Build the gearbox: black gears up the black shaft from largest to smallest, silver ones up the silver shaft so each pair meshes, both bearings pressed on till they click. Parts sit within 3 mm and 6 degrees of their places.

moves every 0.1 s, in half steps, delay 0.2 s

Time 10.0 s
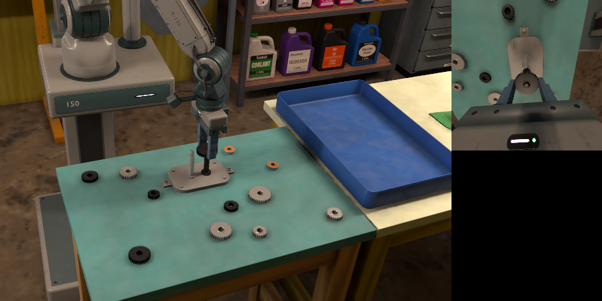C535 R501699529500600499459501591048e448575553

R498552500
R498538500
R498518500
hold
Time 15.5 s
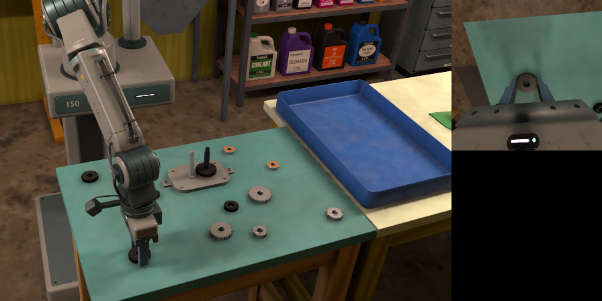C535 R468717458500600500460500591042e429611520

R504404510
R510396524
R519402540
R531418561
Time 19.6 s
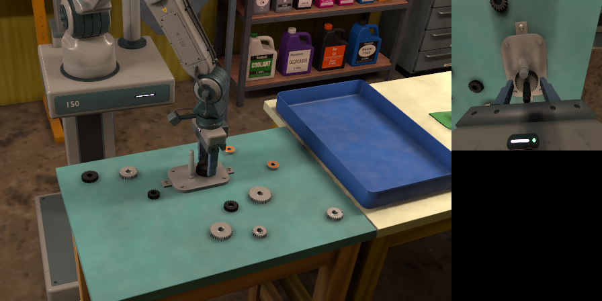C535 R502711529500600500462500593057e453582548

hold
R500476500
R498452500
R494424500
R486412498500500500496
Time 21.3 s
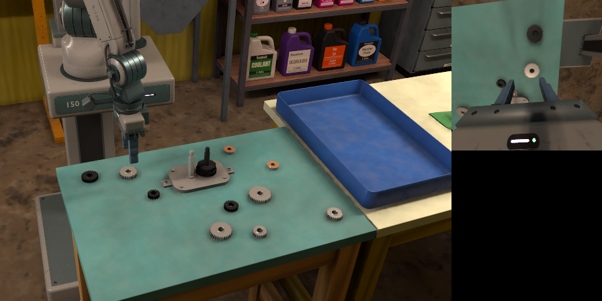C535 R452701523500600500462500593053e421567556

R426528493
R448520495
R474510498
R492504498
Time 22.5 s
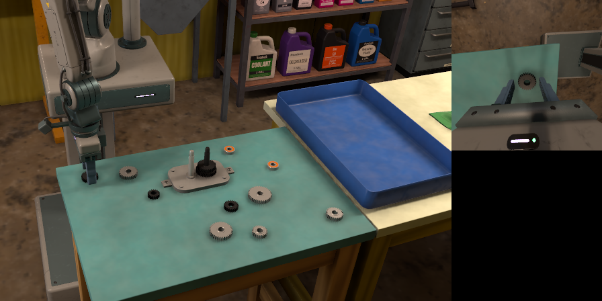C535 R430715521500600500462500593053e414574546

R500500500
R500500500500500500460
R500500500500500500460
R500500500500500500462
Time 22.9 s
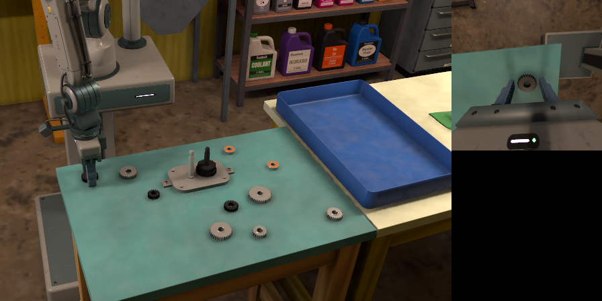C535 R430718521500600500462500593051e415576544

hold
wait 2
R500478500
R502452500
R510424502
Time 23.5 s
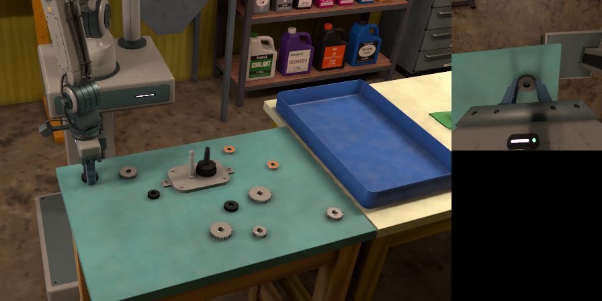C535 R430717521500600500462500593036e415576544

R522410502
R544410505
R566420507
R584438509
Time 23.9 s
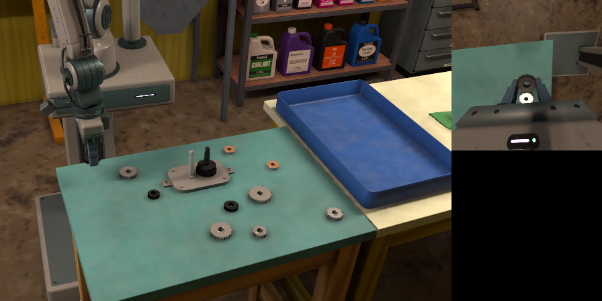C535 R433701521500600500462500593036e410567556

R596456510
R604472512
R606484512
R608494512
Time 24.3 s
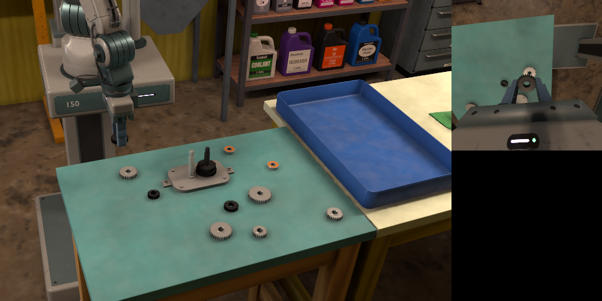C535 R452689523500600500462500593036e416562565

R608502512
R608510512
R606514512
R602518512
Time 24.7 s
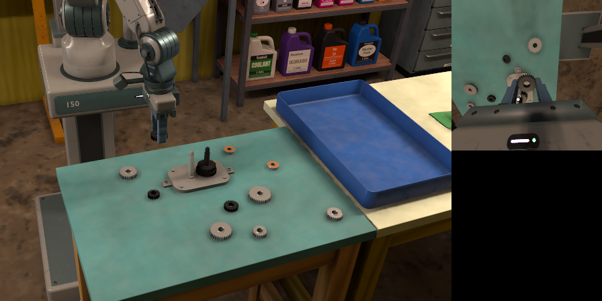C535 R475688526499600500462500593036e426564562

R596520510
R576518507
R552514505
R526506502
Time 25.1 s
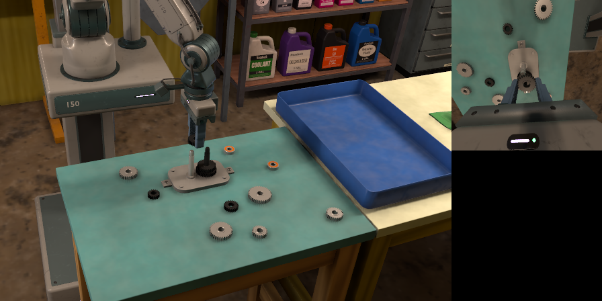C535 R497692528500600500462500593036e439570556

R508502502500498498500
hold
hold
R498504500
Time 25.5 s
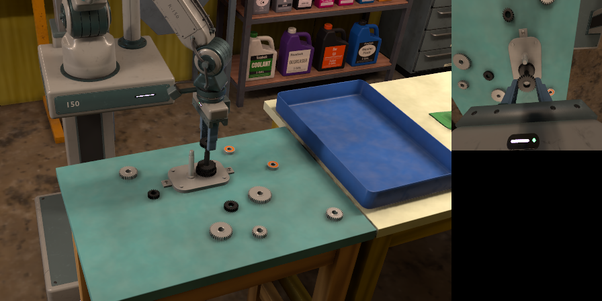C535 R502693529500600500461500592036e444573554

R498510498
R498514498
R500516500
R500516502
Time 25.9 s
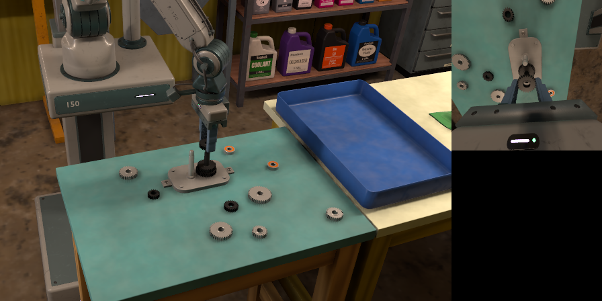C535 R501695528500600500461500592036e444573553

R500516500
R500518500
R500522500
R500530500
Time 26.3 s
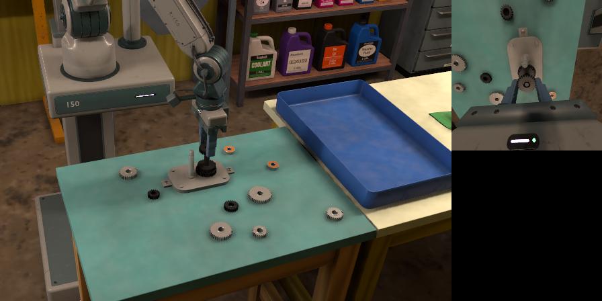C535 R501698528500600500461500592036e446575552

R498538500
R498536500
R498526500
R500514500
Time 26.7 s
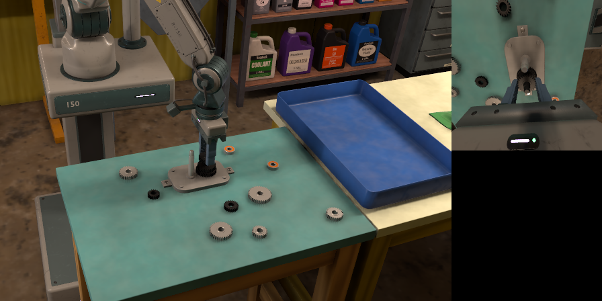C535 R501705529500600500461500592036e449578549

hold
hold
R498500500500500500515
hold
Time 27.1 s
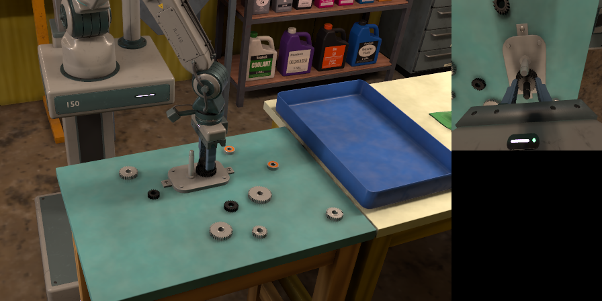C535 R501708529500600500461500592036e451580548

R500500500
hold
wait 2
R500482500
R500458500
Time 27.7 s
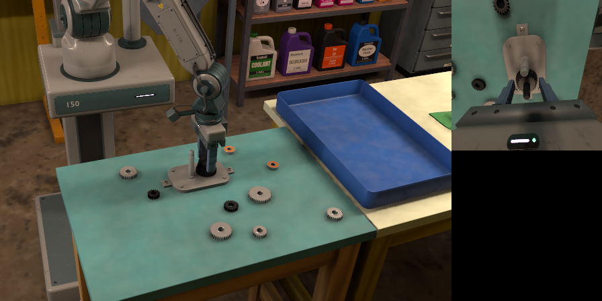C535 R501708529500600500461500592051e451580548

R500434500
R502420496
R510422478
R523442456500500500496
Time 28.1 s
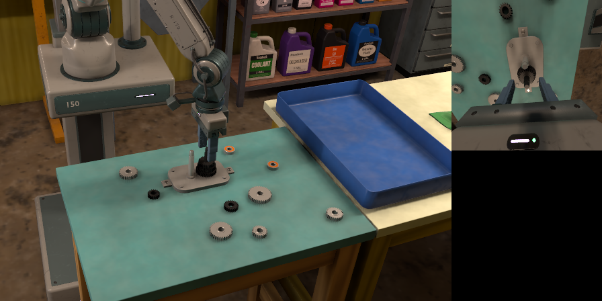C535 R501698528500600500461500592051e447576551

R533488437
R539530429
R539556429
R535564433
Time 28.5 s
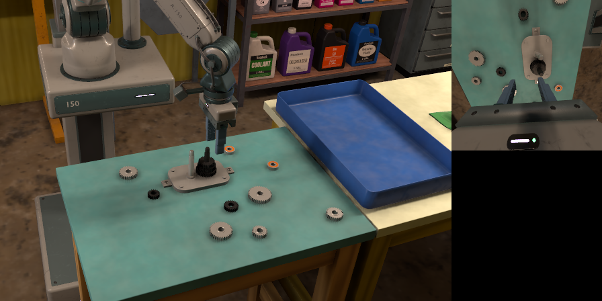C535 R506689520501600500461500592047e444575551

R531566441
R529564446
R523552458
R514536472
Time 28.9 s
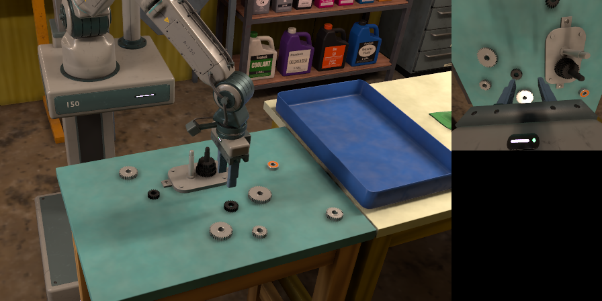C535 R514703505500600500461500592047e452590540

R506518486
hold
hold
R500498500
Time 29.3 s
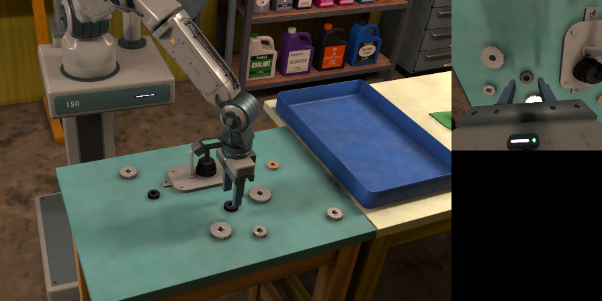C535 R517710499500600500461500592047e456599535

R500502500
R500516500
R500530500
R500534500
R500530500
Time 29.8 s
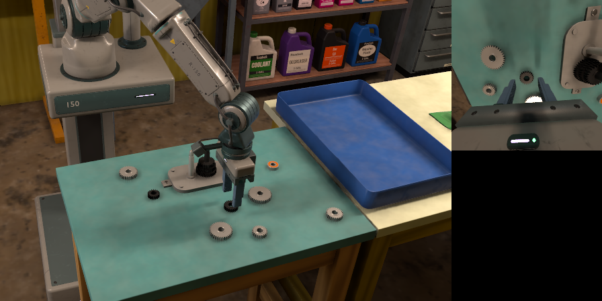C535 R517711499500600500461500592047e457599535

R500518500
hold
hold
R500498500500500500460
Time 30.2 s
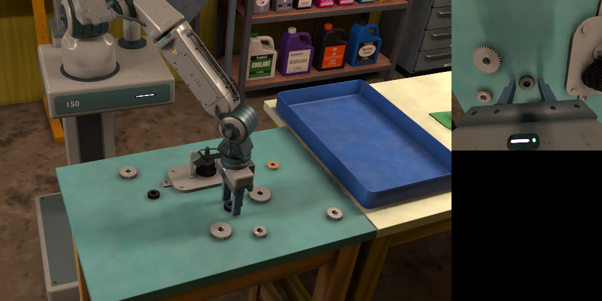C535 R517717499500600500461500592047e458603534

R500500500500500500460
R500500500500500500460
hold
hold
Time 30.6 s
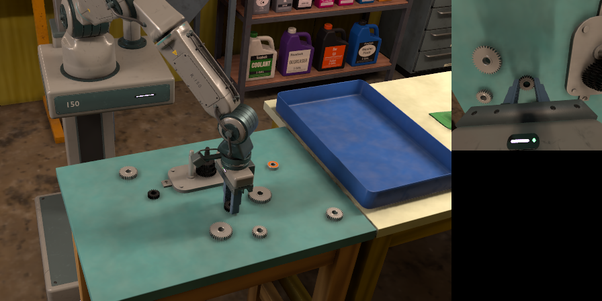C535 R517717499500600500461500592030e458603534

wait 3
R500482502
R498460504500502500500
R494438510500504500500
R488426520500504500500e474448522
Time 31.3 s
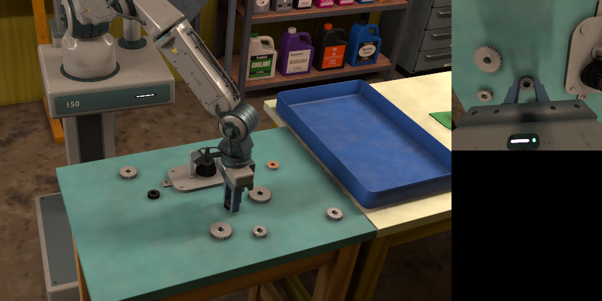C535 R517715499500600500461500592030e458602534

R479424538500506502500e467436531
R471430554500508500500
R465446567500508500500
R461460575502508500500
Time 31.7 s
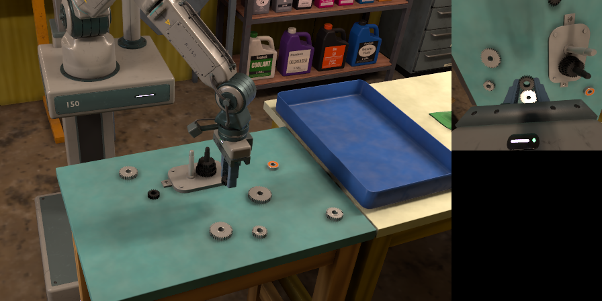C535 R514701504500600499465501594030e453591539

R459478577502508502500
R461490573502506502500
R469500557500504500500
R479504540500504500500
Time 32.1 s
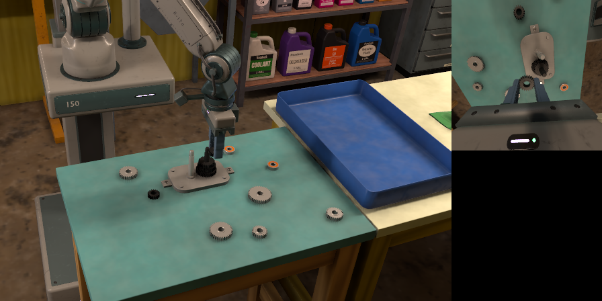C535 R505692521500600500471500596030e447577550

R488504520
R496502506
hold
hold
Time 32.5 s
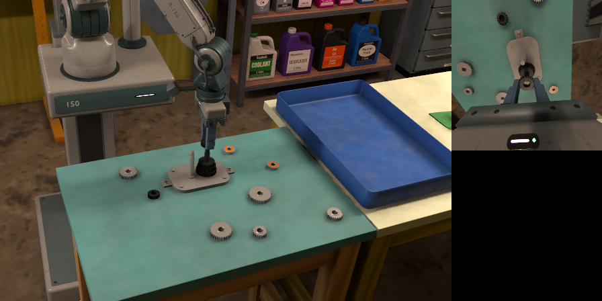C535 R501693529500600499473500596030e445573555

R500504500
R500510500
R500514500
R500516500
R500518500
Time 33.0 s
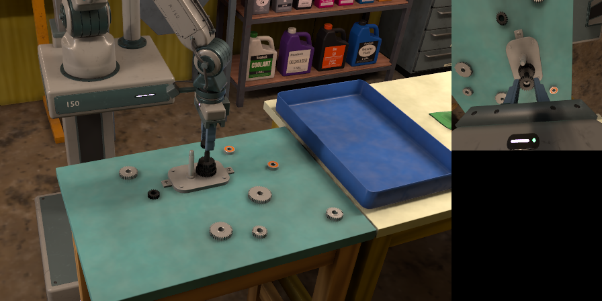C535 R501694529500600500473500596030e445573554

R500520500
R500524500
R500528500
R500530500
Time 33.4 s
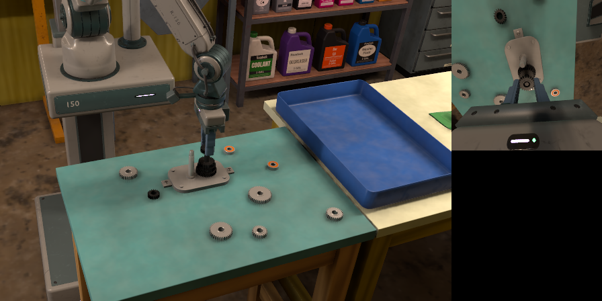C535 R501698529500600500473500596030e447575553

R500528500
R500516500
hold
hold
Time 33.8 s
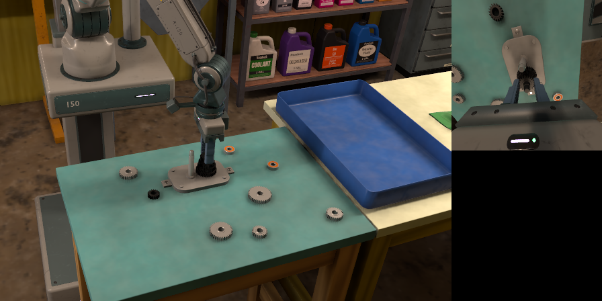C535 R501704528500600500473500596030e450578550

R500502500500500500515
hold
hold
hold
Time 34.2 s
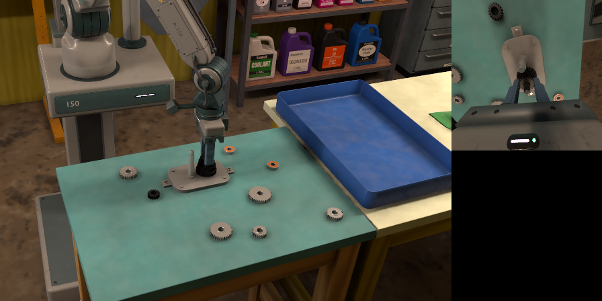C535 R501705529500600500473500596030e450578550

hold
hold
R500480500
R498458500
R496434498
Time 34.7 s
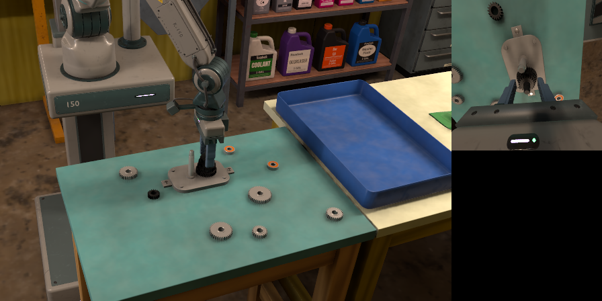C535 R501705528500600500473500596045e450578550

R492422494
R468438477
R443470461500500500497
R429510451
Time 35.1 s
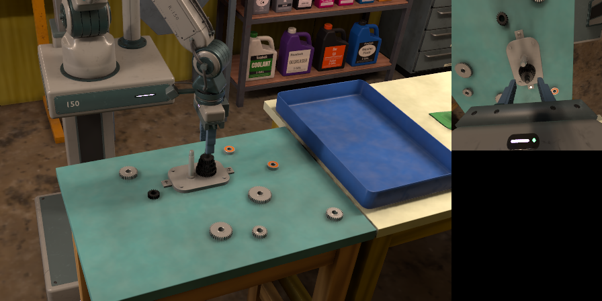C535 R501695528500600499473500596045e444572555

R429538449
R433554451
R435560455
R441562459
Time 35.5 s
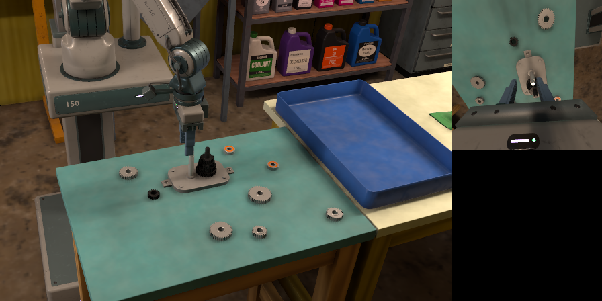C535 R489691520500600500473500596042e436571553

R447560463
R459548469
R472532480
R484516490
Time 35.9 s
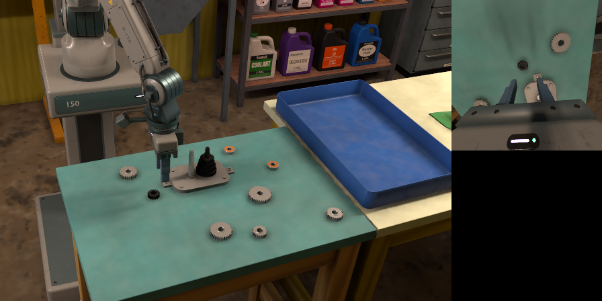C535 R474705510500600500473500596042e432578544

hold
hold
hold
hold
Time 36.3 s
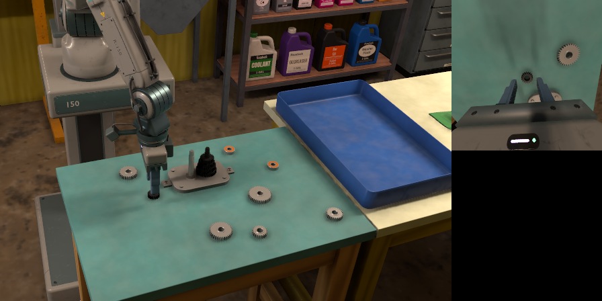C535 R470710507500600500473500596042e431580541

R502516500
R502532500
R500538500
R500530500
R500516502
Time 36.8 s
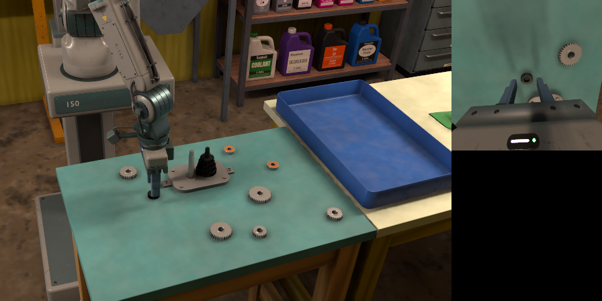C535 R471712507500600500473500596042e433582539

R500506500
hold
R500500500500500500460
R500498500500500500460
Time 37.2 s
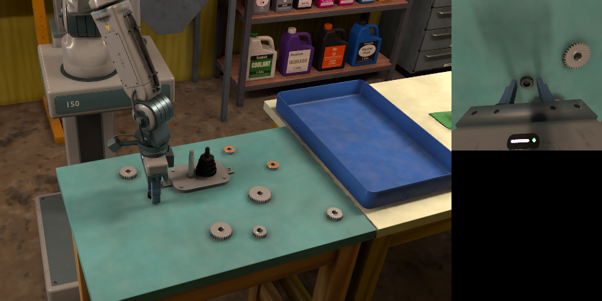C535 R471717507500600500473500596042e434585537

R500498500500500500467
hold
hold
hold
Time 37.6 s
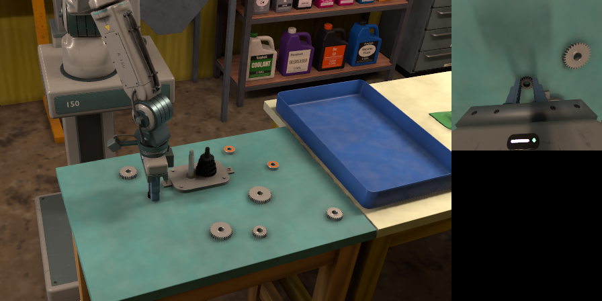C535 R471717507500600500473500596024e434585537

R500480500
R502456500500498500500
R510430506500496500500
R522414516502494500500
R539416531502492500500
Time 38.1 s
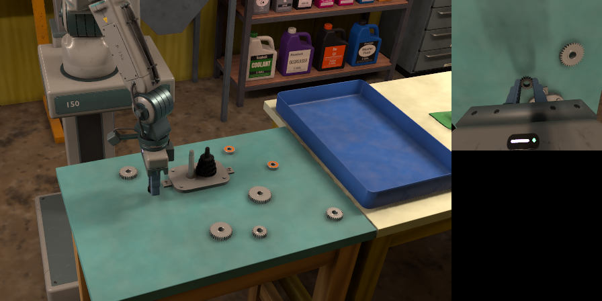C535 R471713507500600499472501596024e433582539

R557428541500490500500
R571448551500490500500
R579466555500492500500
R581486557500492500500
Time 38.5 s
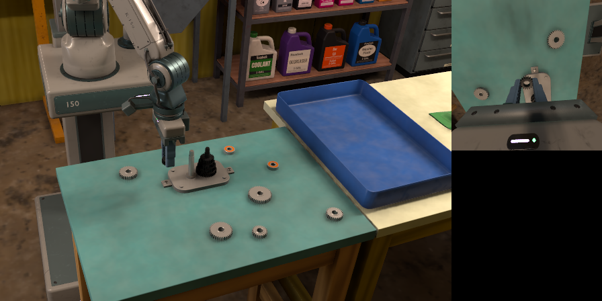C535 R481694514500600500466500594024e431573549

R577500553500492500500
R561508543500494500500
R543510531500496500500
R522506516
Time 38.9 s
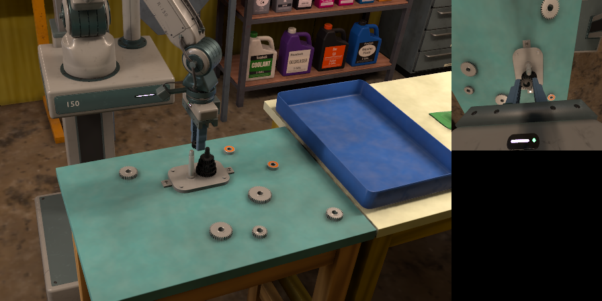C535 R497692526500600499461500592024e440572554

R506502504
hold
hold
R500504500
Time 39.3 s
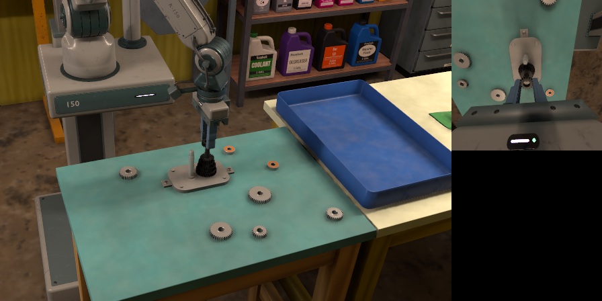C535 R501693529500600499460500592024e444573554

R500508500
R500514500
R500516500
R500516500
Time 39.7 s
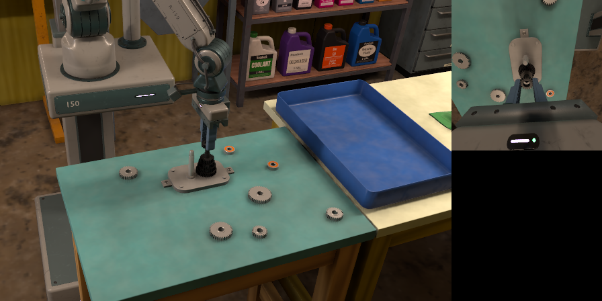C535 R501694529500600500460500592024e445573554

R500516500
R498516500
R498516500
R500518500
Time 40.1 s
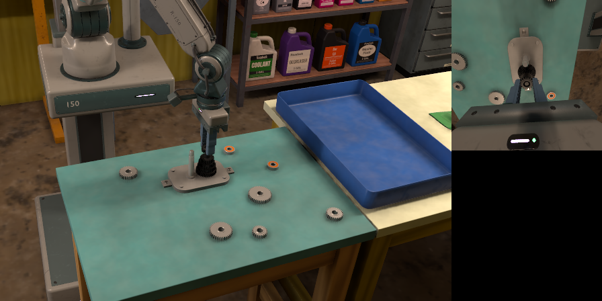C535 R502698529500600500460500591024e446575552

R498520500
R500512500
hold
hold
